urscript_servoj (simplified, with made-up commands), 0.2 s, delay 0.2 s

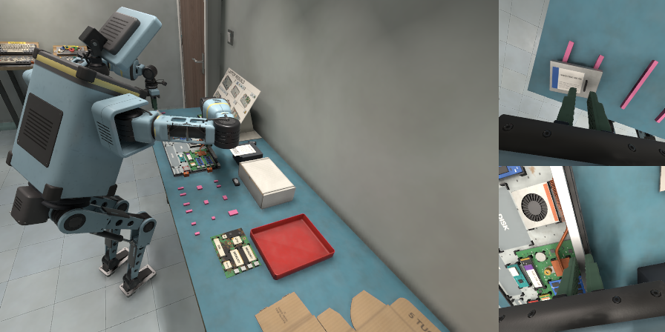R joints 121 61 -94 120 89 -87 0, 443 -278 59, -1 1 -100, 86 -51 -1, 12. L joints 129 46 -102 99 95 -82 33, 533 246 70, 0 0 -100, -34 -94 0, 19. Torso joints 356. Base. Camera -373 -1015 713, 70 42 -58, 56 -82 9
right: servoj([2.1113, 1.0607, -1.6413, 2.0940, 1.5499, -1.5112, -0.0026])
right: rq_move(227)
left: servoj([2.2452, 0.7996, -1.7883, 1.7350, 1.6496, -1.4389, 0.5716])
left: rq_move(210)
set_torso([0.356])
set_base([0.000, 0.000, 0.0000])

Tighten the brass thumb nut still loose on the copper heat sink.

right: servoj([2.0919, 1.0548, -1.6477, 2.0611, 1.5253, -1.4911, -0.0200])
right: rq_move(255)
set_base([0.000, 0.000, -0.0001])
